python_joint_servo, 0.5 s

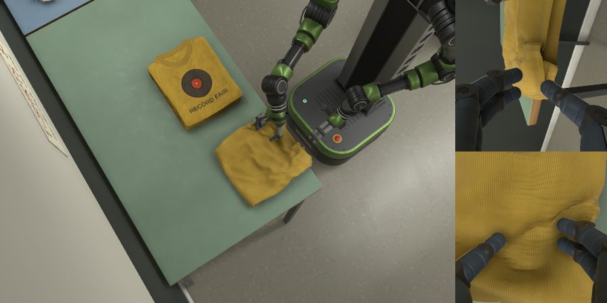R joints -21 10 80 37 -62 87, 581 17 828, 41 3 -91, 10 -99 1, 56, tips 0 -37 146, 12 36 147, -12 36 147. L joints -21 -27 106 -15 -51 30, 447 160 837, 95 3 -32, -32 -1 -95, 20, tips 0 19 145, 12 -18 147, -12 -18 147. Torso joints 689. Base. Camera 1084 471 2715, -17 -24 -96, -80 60 -1
right.servo_j([-0.369, 0.174, 1.402, 0.639, -1.081, 1.517])
right.gripper.move(0.056)
right.move_thumb(0.000, -0.037, 0.146)
right.move_index(0.012, 0.036, 0.147)
right.move_middle(-0.012, 0.036, 0.147)
left.servo_j([-0.368, -0.476, 1.849, -0.270, -0.882, 0.521])
left.gripper.move(0.020)
left.move_thumb(0.000, 0.019, 0.145)
left.move_index(0.012, -0.018, 0.147)
left.move_middle(-0.012, -0.018, 0.147)
torso.move(0.689)
base.move(0.000, 0.000, 0.000)

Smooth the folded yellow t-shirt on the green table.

right.servo_j([-0.368, 0.174, 1.399, 0.642, -1.080, 1.514])
right.gripper.move(0.057)
right.move_middle(-0.012, 0.038, 0.148)
left.servo_j([-0.257, -0.490, 1.967, -0.115, -1.070, 0.292])
left.move_thumb(0.000, 0.020, 0.145)
left.move_middle(-0.012, -0.018, 0.146)
